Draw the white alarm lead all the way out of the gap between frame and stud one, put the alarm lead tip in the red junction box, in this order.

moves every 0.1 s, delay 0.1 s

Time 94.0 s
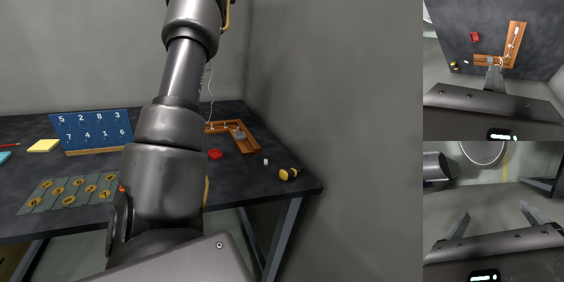C531 R577534265500600500465500594110e564475202 L498534419515599499493502600000e495489355

L506507480500482499500e437485484
L506507480500481499500e444495489
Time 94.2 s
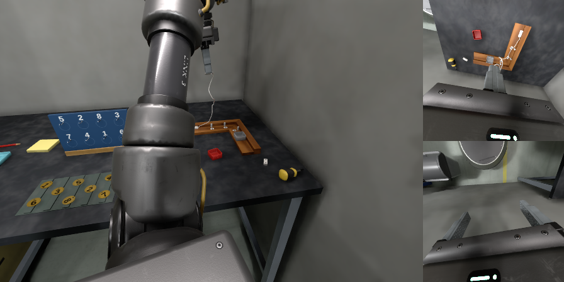C531 R577535265500600500465500594110e564475203 L499536415515599500481503598000e484485352

L507508481500481499500e450501493
L508510481500481499500e458504494
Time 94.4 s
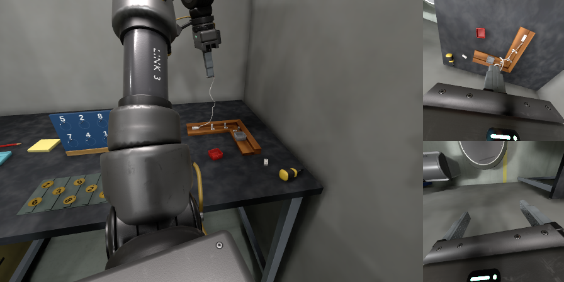C531 R577534265500600500465500594110e564475203 L501538411516599502468503595000e473484350

L507510481500480498500e464505494
L506510480499480498500e470506494
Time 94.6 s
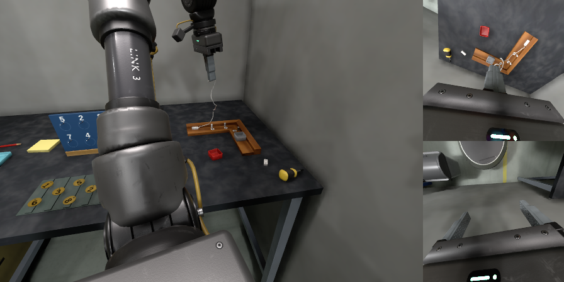C531 R577535265500600500465500594110e564476202 L502540407516599504456503590000e464485348

L506510481499480498500e475505495
L507511482499480498500e479504495
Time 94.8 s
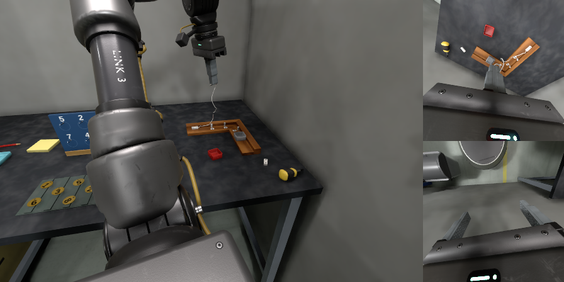C531 R577534265500600500465500594110e564475203 L503542404517598507444504583000e457486347

L507512483498481499500e485502495
L506513483497482500500e492500495
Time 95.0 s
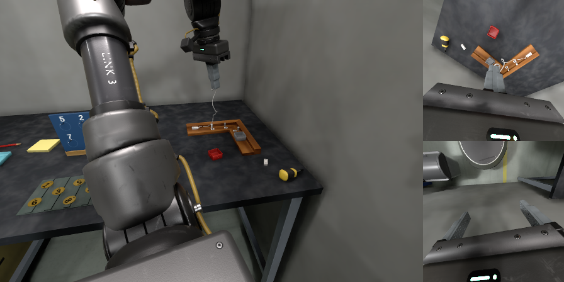C531 R577535265500600500465500594110e564475203 L505544400517598509433505574000e453487346

L506512484493483501500e503496497
L506513484489484502500e512495499
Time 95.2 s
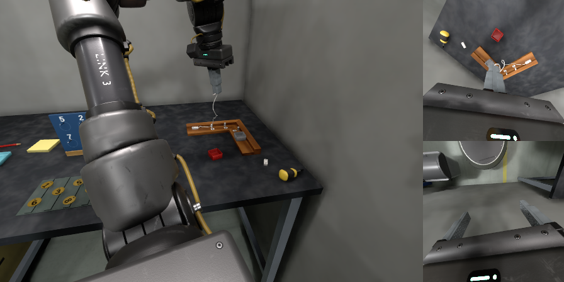C531 R577535265500600500465500594110e564476203 L506547397516598509424506565000e451487345

L506513486487486503500e516497504
L506515486487486503500
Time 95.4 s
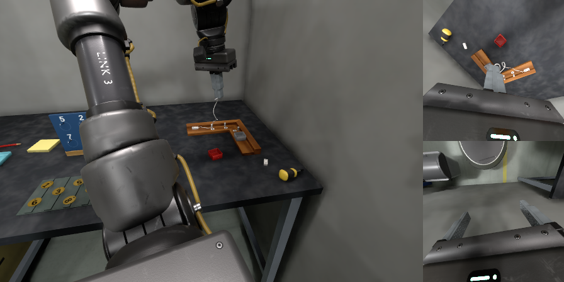C531 R577534265500600500465500594110e564475203 L507549393514599504417509555000e453485345

L506515487487486503500
L506515487486486503500e513504511
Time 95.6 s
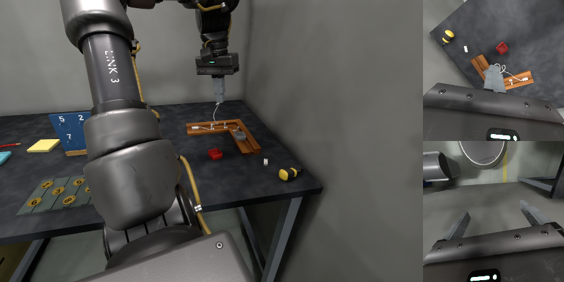C531 R577534265500600500465500594110e564475203 L508552391511599496412512546000e456486347

L506515488486486503500e514502509
L507516488487486503500e511505510
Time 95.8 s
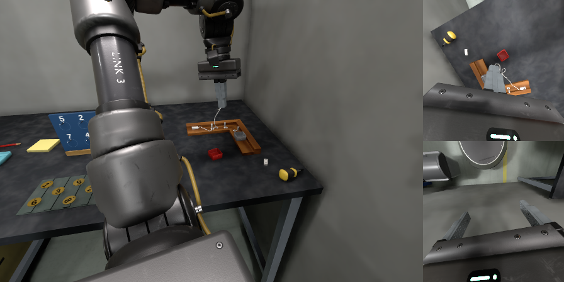C531 R577534265500600500465500594110e564475202 L510555388510599488408514536000e459487349

L507516488487486503500
L506515488487486503500
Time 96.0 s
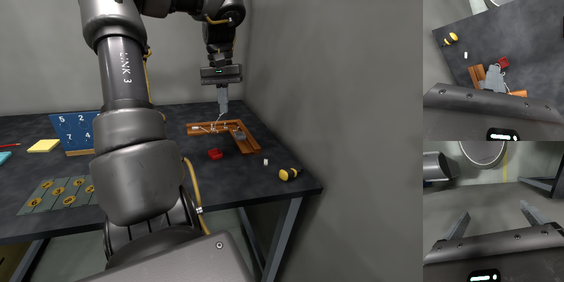C531 R577535265500600500465500594110e564475203 L511559386509597479404514525000e461487351

L505515489488486503500e503512514
L505514489488487503500e502509510
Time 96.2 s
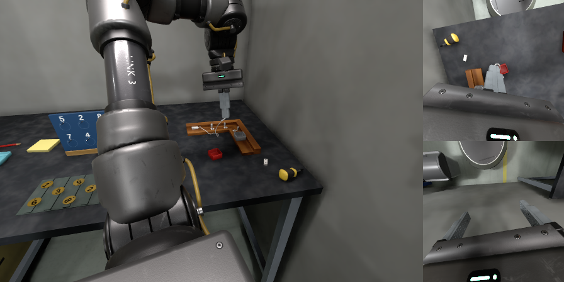C531 R577534265500600500465500594110e564475203 L512562383510595471402514514000e462490354

L504511490490490502500
L503507493493493502500
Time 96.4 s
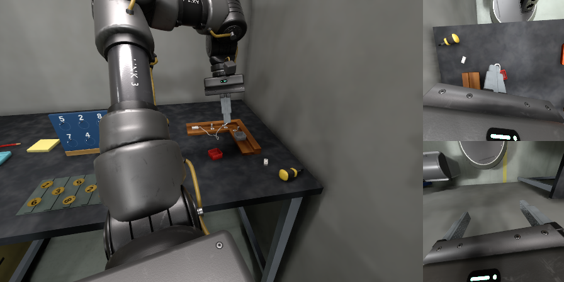C531 R577534265500600500465500594110e564475202 L514565381510593464401512503000e463492356

L502504496
L501502499499498500500
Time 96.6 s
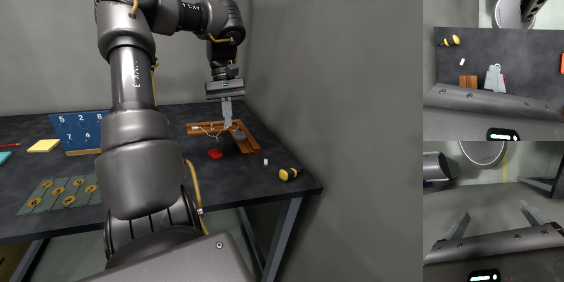C531 R577535265500600500465500594110e564475203 L514567380511591460401511497000e462494358

hold
hold
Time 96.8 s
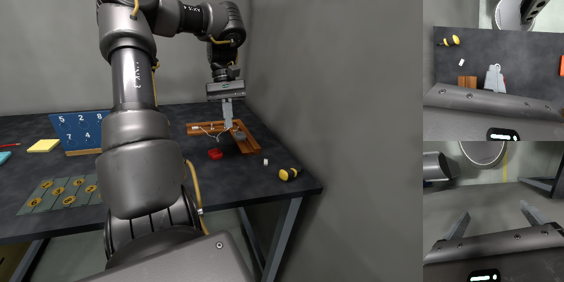C531 R577535265500600500465500594110e564475202 L514567379511591459401511496000e462494358

hold
hold
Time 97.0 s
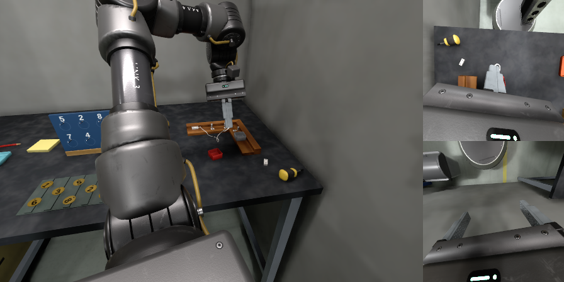C531 R577535265500600500465500594110e564475203 L514567379512591459401511495000e462495358

L500499500
L499499499
